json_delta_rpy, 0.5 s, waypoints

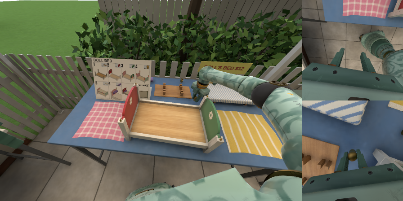R 556 -449 849, 0 0 -100, -98 -20 0, 25. L 338 333 1103, -1 1 -100, -48 -88 0, 50. Base. Head -14 47. Camera 143 -19 1375, 66 -16 -73, -24 -97 0

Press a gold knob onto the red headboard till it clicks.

{"right": {"position": {"x": 58.8, "y": 118.9, "z": 149.4}, "rotation": {"roll": 0.0, "pitch": 0.2, "yaw": 15.5}, "grip": 0.00}, "left": {"position": {"x": -0.3, "y": 0.4, "z": -0.1}}, "base": {"forward": -0.1, "left": 0.1, "turn_left": 0.0}}
